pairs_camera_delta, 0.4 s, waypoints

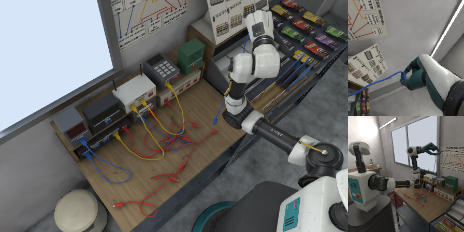R 285 -320 866, 41 -44 80, -43 -87 -26, 4, tips 15 33 124, 16 60 125, 7 45 63, -10 43 56, -22 42 51. Base. Camera 1967, 5 -50 -86

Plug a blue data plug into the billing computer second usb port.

position x=+0 y=+0 z=+0 grip=-4 thumb thumb_x=+1 thumb_y=+13 thumb_z=-4 index index_x=+2 index_y=-13 index_z=-4 middle middle_x=+0 middle_y=+0 middle_z=+0 ring ring_x=+0 ring_y=+0 ring_z=-1 little little_x=+1 little_y=-1 little_z=+0 | base forward=+0 left=+0 turn_left=+0.0
